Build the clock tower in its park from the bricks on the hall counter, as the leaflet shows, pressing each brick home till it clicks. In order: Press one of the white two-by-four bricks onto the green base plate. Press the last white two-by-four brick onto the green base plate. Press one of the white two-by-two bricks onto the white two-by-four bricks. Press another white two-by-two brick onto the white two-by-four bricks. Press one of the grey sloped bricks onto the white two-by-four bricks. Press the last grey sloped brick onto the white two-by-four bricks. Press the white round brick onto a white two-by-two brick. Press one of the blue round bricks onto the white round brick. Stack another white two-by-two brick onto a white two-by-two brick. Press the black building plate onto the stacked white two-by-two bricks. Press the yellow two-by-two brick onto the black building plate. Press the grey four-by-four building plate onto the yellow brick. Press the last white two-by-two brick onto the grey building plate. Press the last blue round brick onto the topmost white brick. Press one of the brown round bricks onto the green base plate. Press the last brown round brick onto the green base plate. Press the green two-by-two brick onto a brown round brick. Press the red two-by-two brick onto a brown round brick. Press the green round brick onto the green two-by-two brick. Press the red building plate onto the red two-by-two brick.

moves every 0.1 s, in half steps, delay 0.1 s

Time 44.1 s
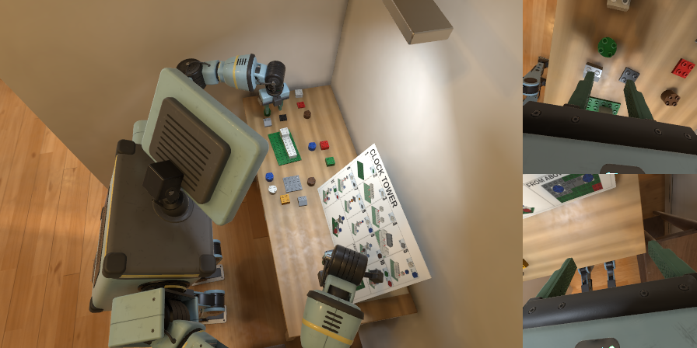C560 R538733295500600501511501401110e500693229 L503765484496599510595501531046e427714481

L460512586510494504500
L464518579510496504500
L475524556507496501500
L484526534506498500500
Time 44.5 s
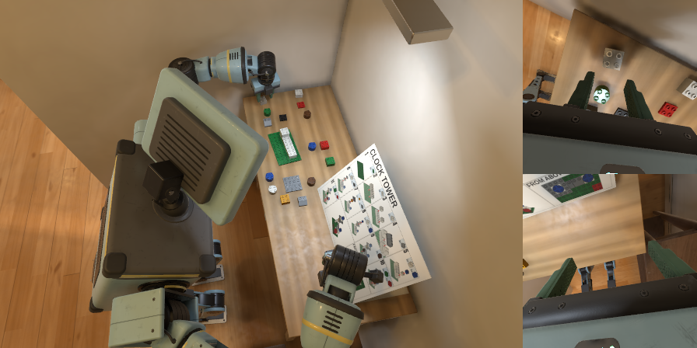C560 R538733295500600501511501401110e500693229 L495768502493598516594501535046e422714482

L492518517
hold
hold
hold
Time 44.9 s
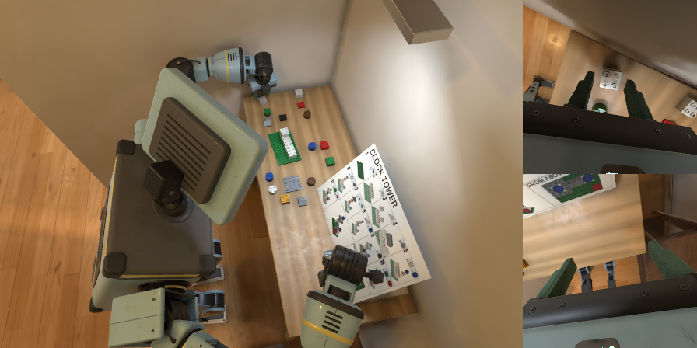C560 R538733295500600501511501401110e500693229 L494771505493598518594500535046e421714482

L503512500500498500500
L506526500
L503532500
L500528500
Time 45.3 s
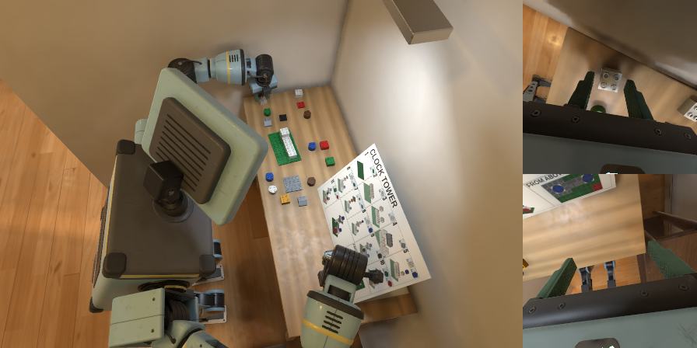C560 R538733295500600501511500401110e500693229 L494776505493598518593500536046e422715482

L500514500
hold
L500500500
L500500500500500500460
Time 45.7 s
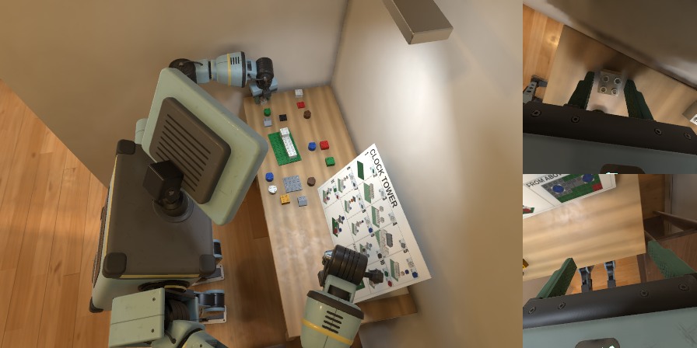C560 R538733295500600501511501401110e500693229 L494777505493598518593500536046e422715482

L500500500500500500460
L500500500500500500462
hold
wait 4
L500478497
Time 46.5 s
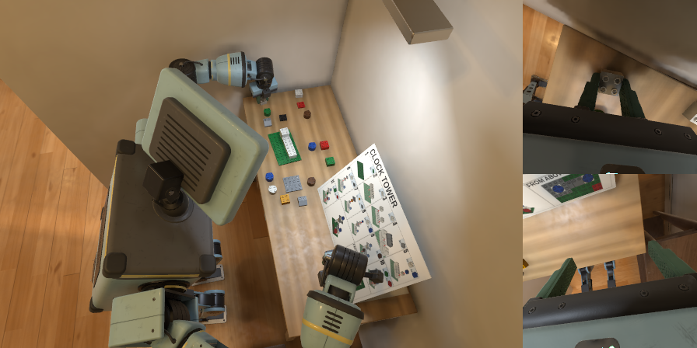C560 R538733295500600501511500401110e500693229 L494777505493598518593500536030e422715482

L504458490
L516458460500502500500
L527470427500504500500
L534478411500504500500
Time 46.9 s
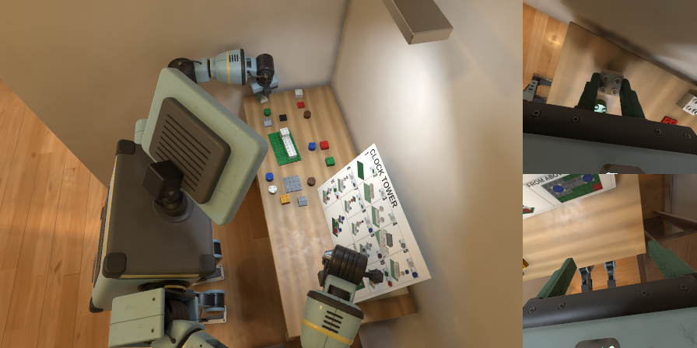C560 R538732295500600500511500401110e500693229 L496771501494598518593500536030e423714482

L537482405499504501500e538500497
L535484404499504501500e542496496
L535482404
L535484404500504500500
